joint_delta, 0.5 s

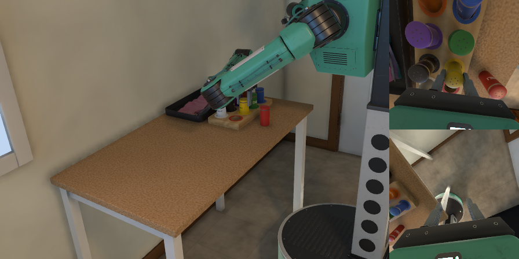R joints 109 78 -124 126 84 -75 -113, 428 -390 203, 1 0 -100, -34 -94 0, 61. L joints 53 24 -77 106 56 -96 -13, 476 38 79, 1 1 -100, -100 0 -1, 42. Torso joints 726. Base. Camera -401 1534 779, 56 -71 -43, -81 -59 -8

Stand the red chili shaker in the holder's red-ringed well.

L501499501500502498501511 B500500500
